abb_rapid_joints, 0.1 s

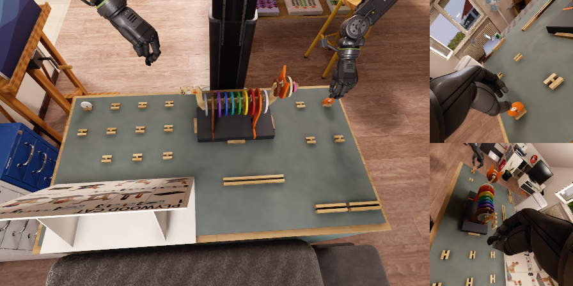R joints 102 69 -114 110 110 -47 -36, 470 -238 293, -1 -3 -100, 41 91 -3, 2, tips 13 32 104, 20 46 105, 6 47 105, -9 35 47, -18 36 43. L joints 42 78 -96 115 -11 -38 100, 393 338 82, 11 0 -99, -99 0 -11, 15, tips 13 -26 104, 20 -53 106, 5 -53 105, -9 -34 55, -18 -33 50. Torso joints 911. Base. Camera 931 -64 710, -46 0 -89, -3 100 1
T_ROB_R: MoveAbsJ [102.3,68.8,-113.6,109.8,110.0,-46.5,-35.5], vmax, fine, tool0;
T_ROB_R: g_MoveTo 1.5;
T_ROB_R: Set_thumb [12.9,32.5,104.2];
T_ROB_R: Set_index [20.1,46.2,105.1];
T_ROB_R: Set_middle [5.8,47.1,104.6];
T_ROB_R: Set_ring [-8.8,35.1,47.2];
T_ROB_R: Set_little [-18.4,35.6,43.0];
T_ROB_L: MoveAbsJ [42.4,77.8,-96.0,115.3,-10.7,-38.2,100.0], vmax, fine, tool0;
T_ROB_L: g_MoveTo 15.1;
T_ROB_L: Set_thumb [12.8,-25.6,104.4];
T_ROB_L: Set_index [20.0,-53.3,105.5];
T_ROB_L: Set_middle [4.8,-53.3,105.4];
T_ROB_L: Set_ring [-8.7,-33.9,55.1];
T_ROB_L: Set_little [-18.3,-32.9,49.8];
Set_torso [910.6];
Set_base [0.0,0.0,0.0];

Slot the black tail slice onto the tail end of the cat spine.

T_ROB_R: MoveAbsJ [99.9,64.7,-108.7,105.1,120.3,-50.1,-48.5], vmax, fine, tool0;
T_ROB_R: g_MoveTo 0.0;
T_ROB_R: Set_thumb [13.8,44.6,99.8];
T_ROB_R: Set_index [18.2,40.1,102.6];
T_ROB_R: Set_middle [5.2,41.9,102.0];
T_ROB_R: Set_ring [-9.0,35.3,47.0];
T_ROB_R: Set_little [-17.9,34.7,43.5];
T_ROB_L: MoveAbsJ [40.3,77.1,-95.6,113.9,-12.4,-40.8,104.7], vmax, fine, tool0;
T_ROB_L: g_MoveTo 15.6;
T_ROB_L: Set_thumb [13.0,-25.7,104.5];
T_ROB_L: Set_index [20.0,-53.6,105.7];
T_ROB_L: Set_middle [4.8,-53.4,105.3];
T_ROB_L: Set_ring [-8.8,-34.1,55.5];
T_ROB_L: Set_little [-18.0,-33.0,49.9];
Set_base [-0.2,0.1,0.0];
